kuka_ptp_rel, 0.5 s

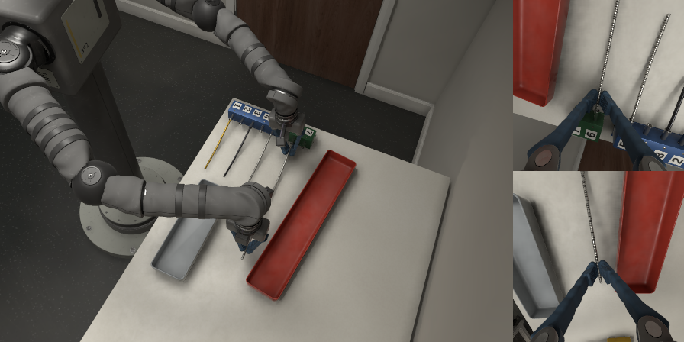R joints 77 38 -79 54 -133 105 -102, 670 -379 878, 0 0 -100, 100 -9 0, 3. L joints 78 -7 -86 32 -133 91 -82, 703 -26 855, 15 -1 -99, -98 10 -15, 5. Camera 782 -810 1998, -12 51 -85, 96 27 3

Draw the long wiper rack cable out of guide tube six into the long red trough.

R: PTP_REL {A1 3.14, A2 2.66, A3 -1.24, A4 -0.64, A5 0.77, A6 2.54, A7 -4.37}
R: GRIP(0.0)
L: PTP_REL {A1 1.34, A2 -3.08, A3 -0.51, A4 -0.01, A5 -0.76, A6 -0.32, A7 3.49}
L: GRIP(0.2)
